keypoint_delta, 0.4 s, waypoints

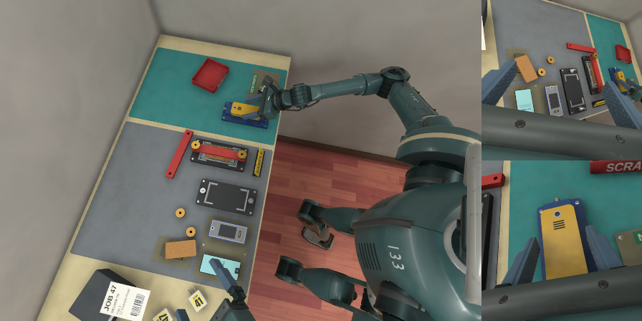R 38 790 502, -77 62 16, 21 1 98, 60. L -70 533 -63, -51 58 63, 54 -36 76, 110. Base. Camera 841, 2 94 35, 100 -2 0

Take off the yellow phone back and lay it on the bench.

R500500500509501539492500461 B500500500
